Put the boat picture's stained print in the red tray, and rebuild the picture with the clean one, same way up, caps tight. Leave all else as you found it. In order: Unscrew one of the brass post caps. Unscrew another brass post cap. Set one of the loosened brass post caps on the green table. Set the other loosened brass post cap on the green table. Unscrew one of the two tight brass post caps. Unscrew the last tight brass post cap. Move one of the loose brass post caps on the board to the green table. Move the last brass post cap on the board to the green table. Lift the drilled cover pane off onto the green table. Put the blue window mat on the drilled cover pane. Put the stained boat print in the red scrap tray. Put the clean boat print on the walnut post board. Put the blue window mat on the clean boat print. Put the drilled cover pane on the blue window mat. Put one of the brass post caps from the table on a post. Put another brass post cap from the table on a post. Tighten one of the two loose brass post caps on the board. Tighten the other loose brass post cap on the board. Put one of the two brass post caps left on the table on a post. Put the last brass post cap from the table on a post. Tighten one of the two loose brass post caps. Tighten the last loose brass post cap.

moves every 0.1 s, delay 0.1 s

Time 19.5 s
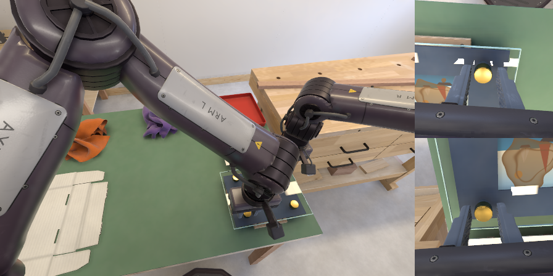C550 R558637333500600500401500489031e610541289 L529637300500600500400500495031e470519303 E502550

R499499499500512500500 L499500499500512500500
R499499499
hold
hold
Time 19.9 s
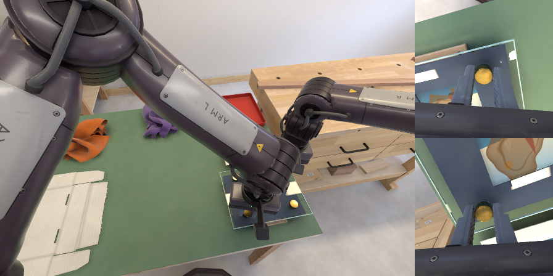C550 R558637334500600500400500509022e610542289 L528637300499600500401499515022e472517301 E502550

hold
hold
R499499499500475500500e497494502 L499499500500475500500
R499499499500451500500 L499499500500450500500
R499499499500442500500 L499499499500442500500
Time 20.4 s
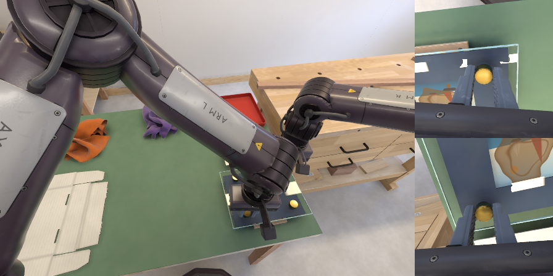C550 R558637334500600500401500484022e609541290 L528637300499600500401499489022e471518302 E502550

R499499499500441500500e496491502 L499499499500441500500
R499499499500441500500 L499499499500441500500
R499499499500441500500 L499499498500441500500
R499499499500441500500e494490503 L499499498501441500500
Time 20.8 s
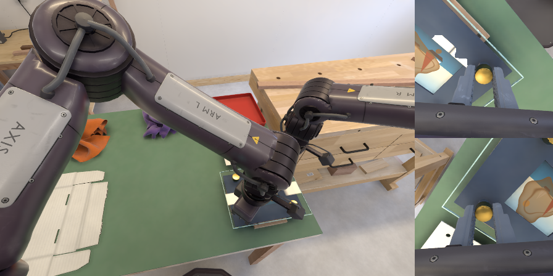C550 R558637334500600500450500413022e608537290 L528637300499600500446499416022e467526307 E502550

R499499499500441500500 L499499498501441500500
R499499499500441500500 L499499498501441499500
R499499499500440500500e497499502 L499499498500441499500
R499499499500440500500 L499499498500441500500
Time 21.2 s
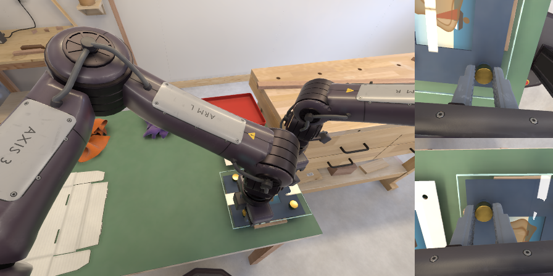C550 R558637333500600500537500407022e607533290 L528637300500600500532500405022e463535310 E502550

R499499499500441500500e498500502 L499499498500441500500e499506501
R499499499500441500500 L499499498500441500500e500498500
R500499499500441500500e498500502 L499499498500441500500e501499499
R499499499500441500500e501505501 L499499498500441500500e502501499
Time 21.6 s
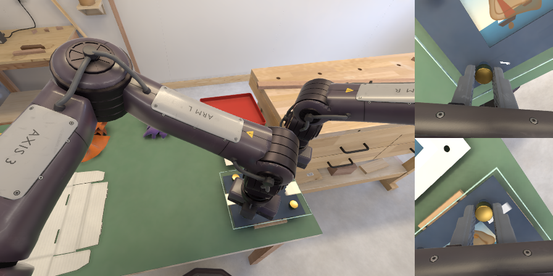C550 R558637333500600500596500471022e606532290 L528637300500600500594500466022e462539311 E502550

R499499499500441500500 L499499498500441500500e501503500
R500499499500440500500e499502501 L499499499500440500500e501499500
R500499499500441500500 L499499499500441500500e500500500
R499499499500441500500e500503501 L499499499500441500500e500499500
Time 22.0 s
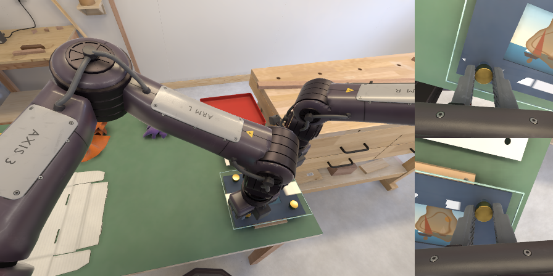C550 R558637333500600500583500556022e607533290 L528637300500600500586500552022e462539311 E502550

R499499499500440500500 L499499499500440500500e501503500
R499499499500440500500e498498502 L500499499500440500500e501500499
R499499499500441500500e500502501 L500499499500441500500e502500499
R499499499500441500500 L500499499500441500500e500500500
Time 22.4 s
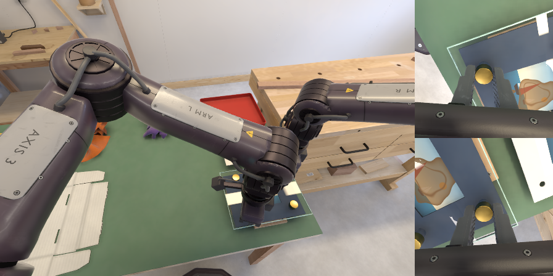C550 R558637334500600500507500600022e607532290 L528637300500600500513500599022e462539311 E502550

R499499499500445500510 L500499499500445500510
R499499499500465500509 L500499500501465500500
hold
R499499499500498500500 L499499500500498500500
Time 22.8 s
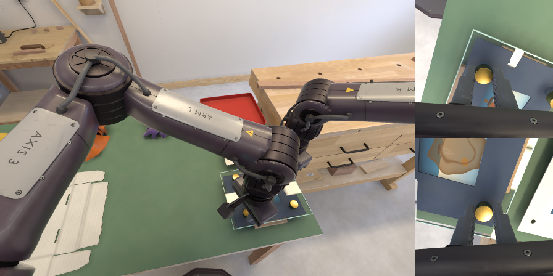C550 R558637334500600500446500584022e606531290 L529637300500600500451500587023e462541312 E502550

hold
hold
R499499499500505500500 L499500498500505500500
R499499499500525500500 L499500498500525500500e503489498
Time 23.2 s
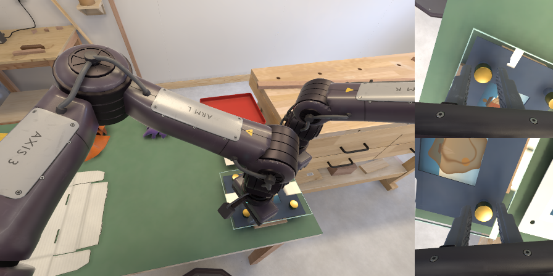C550 R558637334500600500447500585031e606531290 L528637300500600499451500587032e461541312 E502550

R500499499500547500500 L499499499500547500500
R500499499500557500500 L499499500500557500500
R500499499500559500500 L499499499500559500500
R499499499500560499500 L499499499500560499500e506482494
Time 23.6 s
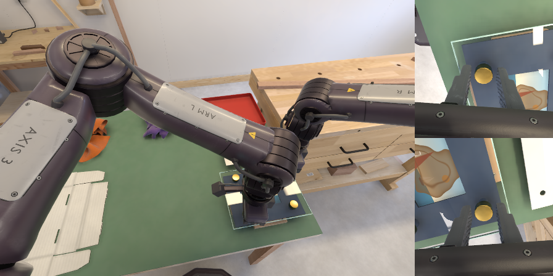C550 R558637334500600500513500599031e608534290 L528637300499600500518500598032e463535310 E502550

R498500499500559499500 L499499499500559499500
R498499499501559500500e502508500 L498499499500559500500e509480491
R499499499501559500500 L499500499500559500500
R500499499500559500500 L500499499500559500500
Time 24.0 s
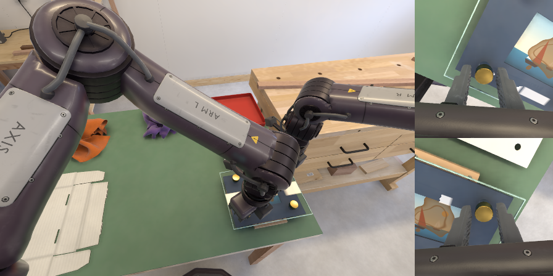C550 R558637333500600500586500552031e609538289 L528637300499600500588501547032e466527307 E502550

R500499499500560500500 L499499499500559500500
R499499499500560500500e499502501 L499499499500559500500e506490494
R499500499500559500500e497496502 L499499499499559500500e502497498
R498499499500559499500 L499500499499560499500e501499499
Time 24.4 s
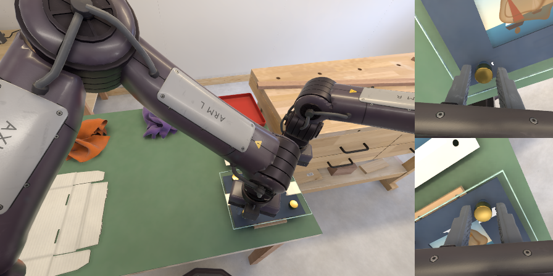C550 R558637334500600500594500465031e610542289 L528637300499600500592501461032e469521304 E502550

R498499499500559500500e499501502 L499500500500559499500e500500500
R499499499500559500500e499499501 L499499499500559500500e499503502
R500499499500559500500 L499499499500559500500e499504502
R499499499500559500500e499502501 L499499499500559500500e501499499
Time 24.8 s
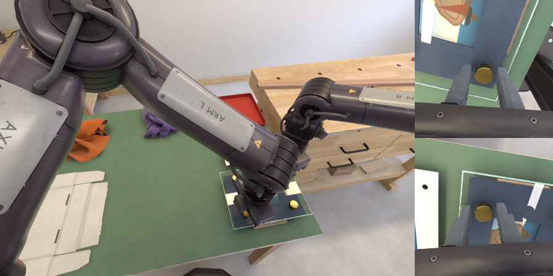C550 R558637334500600500532500405031e610541289 L528637300499600500526500404032e470521304 E502550

R499499499500560500500e498499502 L499499499500560500500e501498499
R499499499500559499500 L499499499500559500500e502500499
R499499499500559499500e498501502 L499500499500559500500e499501501
R499500498500559500500e499498501 L499500499499559500500e499501501
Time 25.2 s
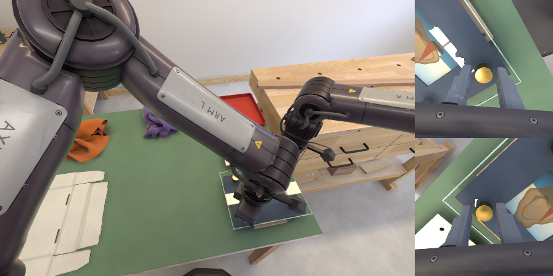C550 R558637334500600500446500416031e610541289 L528637300499600500441500419032e470520303 E502550

R499499499500559500500 L499499499499559500500e499502501
R499499499500559500500 L499499499500559500500
R500499499500556500469 L499499499500556500468
R500499499501535500500e499503501 L500499499500535500500
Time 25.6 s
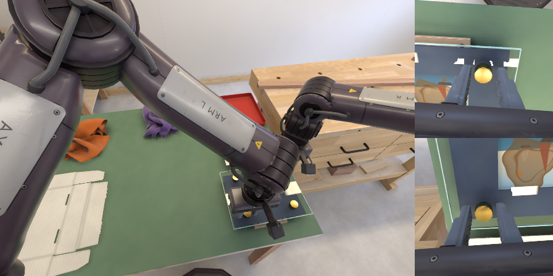C550 R558637333500600499401500489031e610543289 L528636299499600500400499495032e470519302 E502550

R499499499500512500500 Le500501501
hold
L498500500500500499500
hold
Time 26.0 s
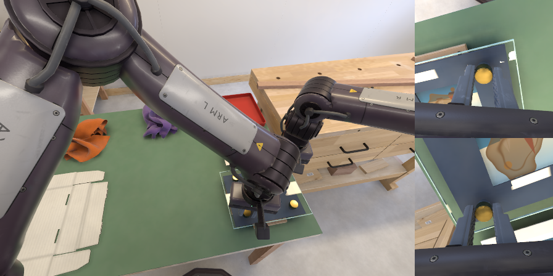C550 R558637334500600499400500510022e610543289 L528636300499600500401499515022e471517301 E502550

hold
hold
R498499499501475500500e496489502 L499500500500475500500
R499499499500450500500 L499500500500450500500
R499499499500442500500e495486502 L499500500500441500500
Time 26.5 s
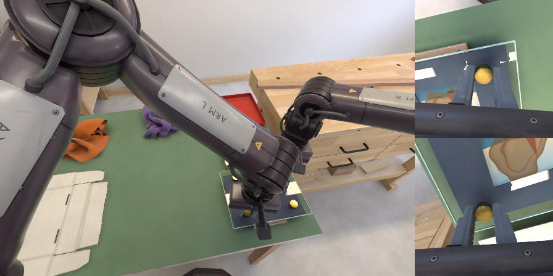C550 R558637334500600500400500495022e610542290 L528637300500600500400500501022e470518302 E502550

R499499499500441500500 L499500499500440500500
R499499499500440500500 L499500499500440500500
R499499499500441500500 L499500499500441500500
R499499499500441500500 L499500499500441500500
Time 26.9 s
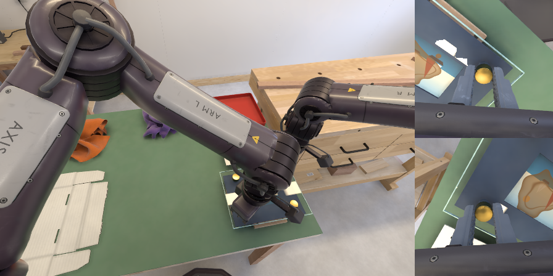C550 R558637334500600500441500419022e608537290 L529636300500600500437499422022e466527307 E502550

R499499499500441500500 L498500499501441500500
R499499499500441500500 L498500499501441500500
R499499499500441500500e494490503 L499500498500441500500e496516504
R499499499500440500500 L499500498500441500500
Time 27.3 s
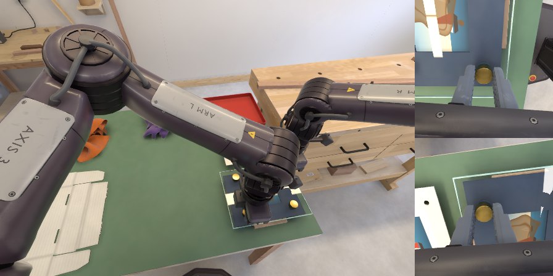C550 R558637334500600500526500403022e607534290 L528636300500600500521500402022e463535310 E502550

R499499499500440500500e499502501 L499500498500441500500e501505501
R499499499500441500500 L499500498500441500500e502498499
R499499499500441500500e499503502 L499500498500441500500e502501499
R499499499500441500500 L499500498500441500500e501503500
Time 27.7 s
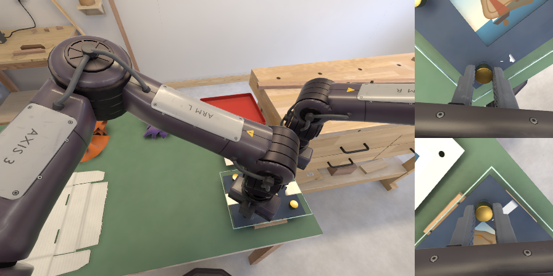C550 R558637334500600500592500460022e607532290 L528636300500600500589500455022e462538311 E502550

R499499499500441500500e499501502 L499500498500440500500e501503499
R499499499500440500500e501505501 L499500498500440500500e502500499
R499499499500441500500 L499500498500441500500e501502500
R499499499500441500500e498500502 L500500498500441500500e503499499
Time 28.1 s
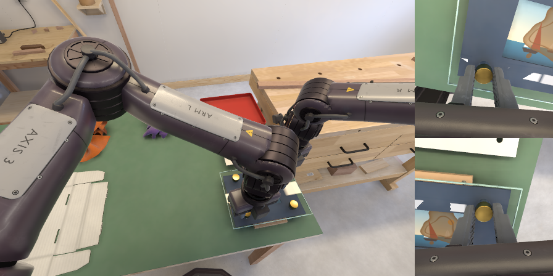C550 R558637334500600500588500547022e607533290 L528636300500600500591500542022e462538311 E502550

R500499499500440500500 L500500498500441500500
R500499499500441500500e499501501 L500500498500441500500e501502500
R500499499500441500500e500503501 L500500498500440500500e500499500
R499499499500441500500 L500500499500441500500e500499500
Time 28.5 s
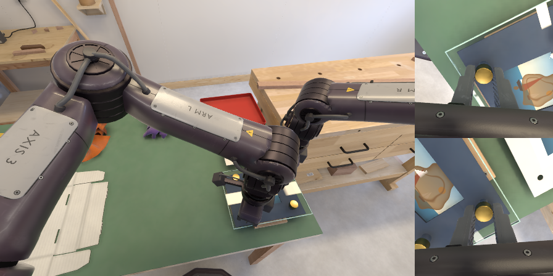C550 R558637334500600500508500600022e607532290 L529636300500600500513500599022e462538311 E502550

R500499499500445500510 L500500499500445500510
R500499499500465500509 L500500499500465500509
R499499499500487499500 Le501502500
hold
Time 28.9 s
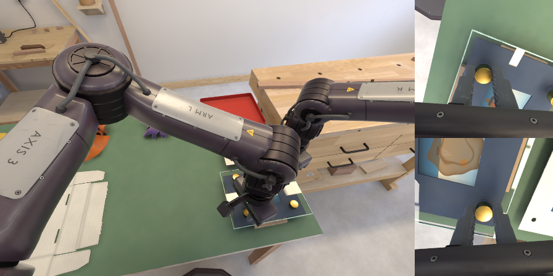C550 R558636334500600500448500585022e606531290 L529636300499600500452500588023e462541312 E502550

R499499499500504500500 L499499499500504500500
R499499499500525500500 L498499499500525499500
R499499499500548500500 L499499499500547499500
R499500498500558500500 L499499499500557500500e507483495
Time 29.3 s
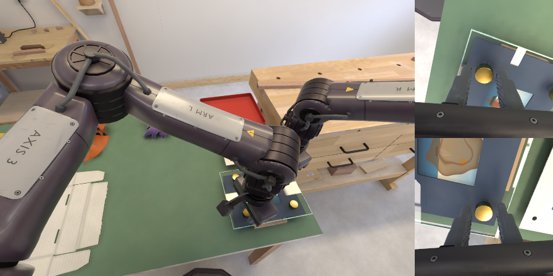C550 R558636334500600500460500592031e606531290 L528636300500600500465500594031e462539311 E502550

R499500499500559500500 L499499499500559500500
R499499499501559500500 L499499499500559500500e506481494
R499499499501559500500 L499500499500559500500
R499499499500559500500e501507501 L499500499500559500500e509480491
